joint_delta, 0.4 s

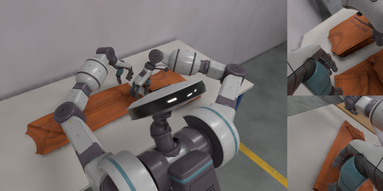R joints 118 68 -80 108 118 -71 -56, 650 -275 866, 0 0 -100, -2 100 0, 45, tips 21 25 153, 30 90 155, 6 91 154. L joints 115 2 -68 63 88 -72 -30, 822 -265 872, -1 1 -100, -7 100 1, 46, tips 21 -25 153, 30 -91 155, 6 -91 154. Torso joints 280. Base. Camera -195 379 1792, 59 -47 -66, -59 -80 4

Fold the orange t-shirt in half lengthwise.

R500500500500500500499501t500500500i500500500m500500500 L495493504486509497472499t501500500i500500500m500500500 B500500500
